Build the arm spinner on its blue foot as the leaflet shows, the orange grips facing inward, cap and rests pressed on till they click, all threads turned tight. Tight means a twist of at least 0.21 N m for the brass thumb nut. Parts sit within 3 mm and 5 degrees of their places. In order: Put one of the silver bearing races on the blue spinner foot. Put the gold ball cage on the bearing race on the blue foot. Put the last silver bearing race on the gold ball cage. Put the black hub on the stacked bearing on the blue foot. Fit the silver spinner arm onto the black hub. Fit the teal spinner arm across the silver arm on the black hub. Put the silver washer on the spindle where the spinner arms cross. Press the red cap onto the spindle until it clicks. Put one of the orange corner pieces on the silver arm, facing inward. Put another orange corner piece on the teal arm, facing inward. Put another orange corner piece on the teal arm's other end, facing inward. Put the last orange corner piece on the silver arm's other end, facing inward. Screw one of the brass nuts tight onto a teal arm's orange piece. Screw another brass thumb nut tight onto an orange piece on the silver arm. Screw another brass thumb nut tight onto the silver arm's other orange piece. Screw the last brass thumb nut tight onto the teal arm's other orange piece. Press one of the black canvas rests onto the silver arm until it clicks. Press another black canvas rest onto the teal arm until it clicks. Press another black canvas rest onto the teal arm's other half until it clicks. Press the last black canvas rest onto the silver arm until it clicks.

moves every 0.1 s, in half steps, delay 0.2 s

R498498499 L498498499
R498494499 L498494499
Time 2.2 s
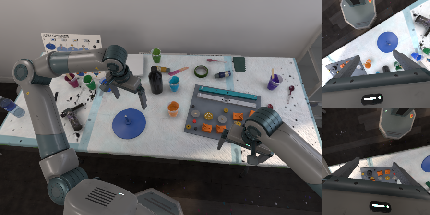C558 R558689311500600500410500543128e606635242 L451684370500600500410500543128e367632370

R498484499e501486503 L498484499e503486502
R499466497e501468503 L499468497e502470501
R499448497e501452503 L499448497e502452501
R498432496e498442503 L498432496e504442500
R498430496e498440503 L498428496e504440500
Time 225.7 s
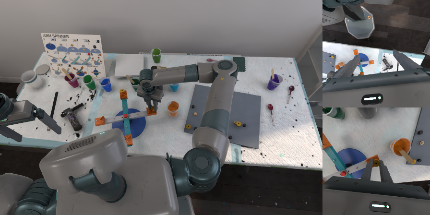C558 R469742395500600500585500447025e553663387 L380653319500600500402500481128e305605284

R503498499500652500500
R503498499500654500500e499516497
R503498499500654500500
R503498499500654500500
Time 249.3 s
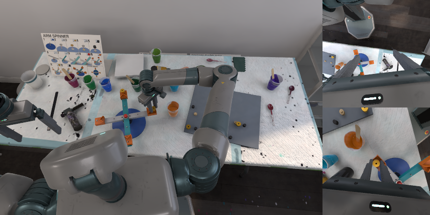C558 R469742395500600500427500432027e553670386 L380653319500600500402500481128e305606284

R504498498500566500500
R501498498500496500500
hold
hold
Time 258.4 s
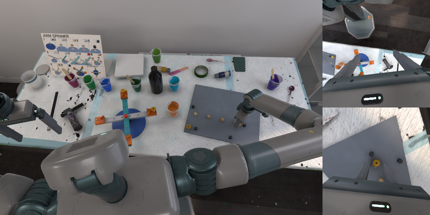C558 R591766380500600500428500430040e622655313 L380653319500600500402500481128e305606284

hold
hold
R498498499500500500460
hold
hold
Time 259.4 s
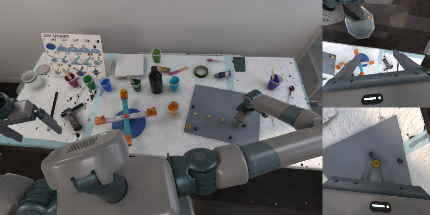C558 R591765380500600500428500430027e622655313 L380653319500600500402500481128e305606284

R484394495500494500500
R465366493500486500500
R434358486500470500500
R398368479500452500500
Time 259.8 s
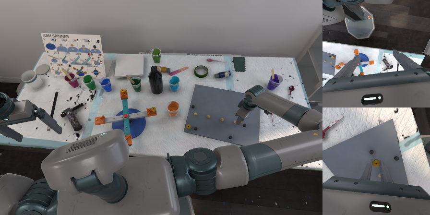C558 R589752379500600500430500429027e623651308 L380653319500600500402500481128e305605284

R367396473500434500500
R344430468498418499500
R329460466498406499500
R320480470497400501500
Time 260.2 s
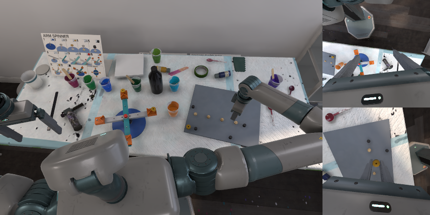C558 R572734376501600501454501411027e623651310 L380653319500600500402500481128e305605285

R316490477499398502500e452552636
R314496485499398502500e432556657
R313496494499398502500e415554671
R313498498499398502500
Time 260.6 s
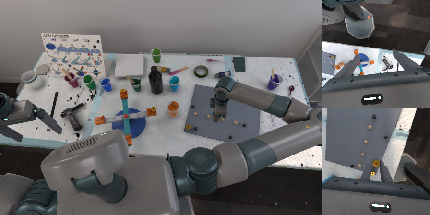C558 R544732372501600500506500400027e616658329 L380653319500600500402500481128e305605285

R313498498499398502500
R314498492502398501500
R314496485502400501500
R315496474502400501500
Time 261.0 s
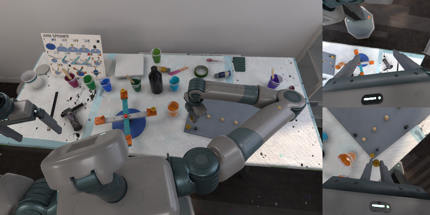C558 R516732372501600500557499418027e598667356 L380653319500600500402500481128e305605284

R316498470499400502500e318526634
R317498468499398502500
R317498475499398502500
R316498484501398503500
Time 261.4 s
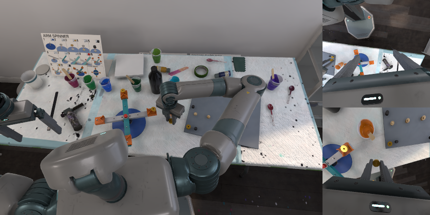C558 R487732368501600500591499459027e571672378 L380653319500600500402500481128e305605284

R316498496501400503500
R318498506501400503500
R318496517501400503500
R318496525501398503500
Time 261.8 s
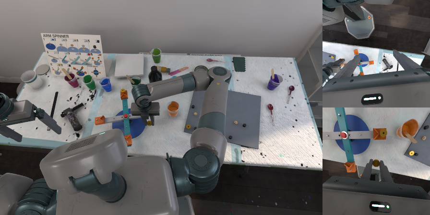C558 R462732367501600500600499506027e547673388 L380653319500600500402500481128e305605284

R319498530501400503500
R320498533501400503500
R321498536501408503500
R325500536502418504500
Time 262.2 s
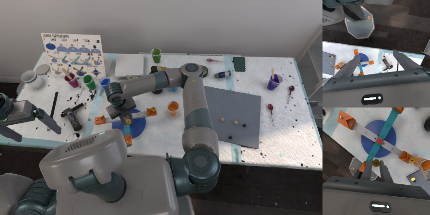C558 R430732371501600499579500562027e512670392 L380653319500600500402500481128e305605284

R335502535502436504500
R349504531502454504500
R370510527502472504500
R392514525
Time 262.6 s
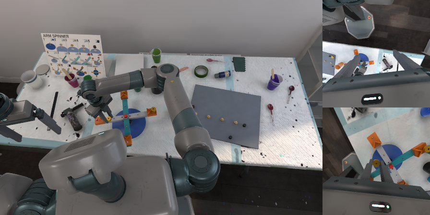C558 R404733376501600499549500587027e488667388 L380653319500600500402500481128e306605284

R421520520
R450524514
R474522508
hold
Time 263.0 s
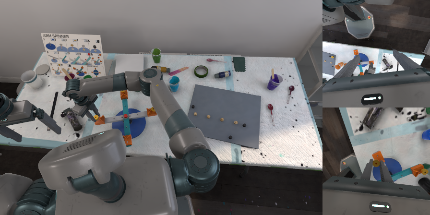C558 R389735379500600500543500590027e474668383 L380653319500600500402500481128e306605285

R498506503
hold
hold
hold
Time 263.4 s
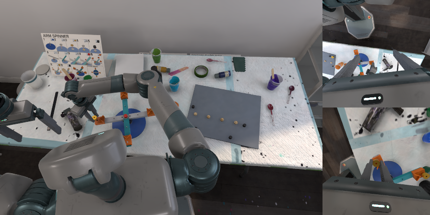C558 R387738379500600500543500590027e473669383 L380653319500600500402500481128e306605285

hold
hold
hold
R505496499
R507498497
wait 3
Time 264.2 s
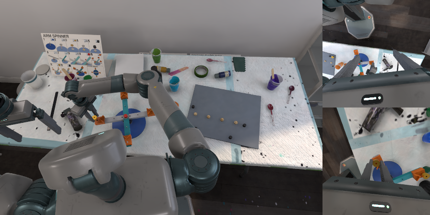C558 R388738380500600500544500590027e473669383 L380653319500600500402500481128e306605285

hold
R502498501
R502502504
R501504505
R501508505
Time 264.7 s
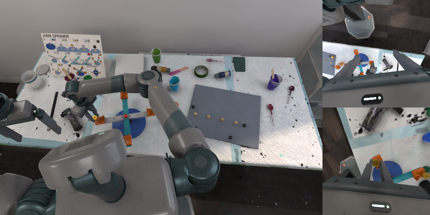C558 R388738380500600500544500590027e473669383 L380653319500600500402500481128e306605285

R501512503
R501512498
R501510498
R504506498
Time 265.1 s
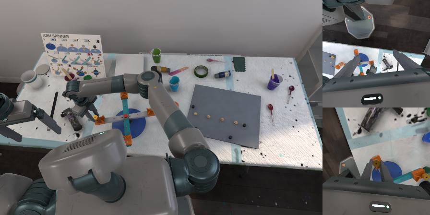C558 R388740381500600500544500590027e473670382 L380653319500600500402500481128e306605285

hold
R503500499
hold
hold
